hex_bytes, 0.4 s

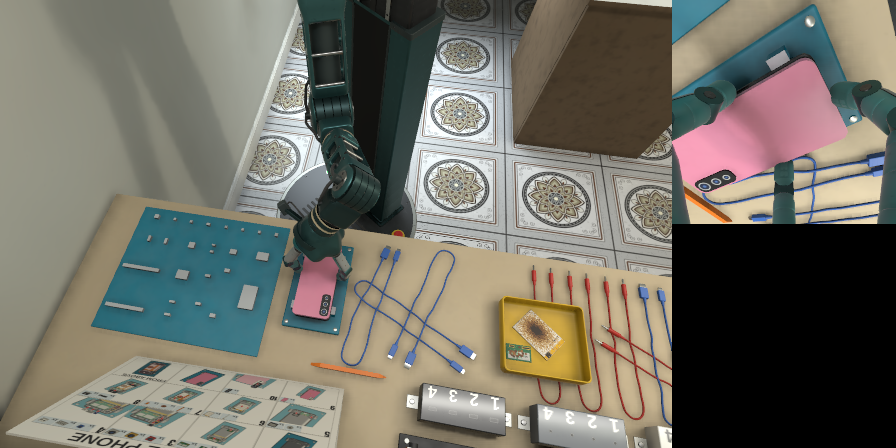R -42 815 362, 0 100 0, 94 0 33, 82, tips 0 -50 152, 41 24 152, -44 25 152. Base. Camera 860, -1 88 48, 100 1 0

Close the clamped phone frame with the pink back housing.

7FD8028488008008008B180080080080D8008007F67FF80C800800800
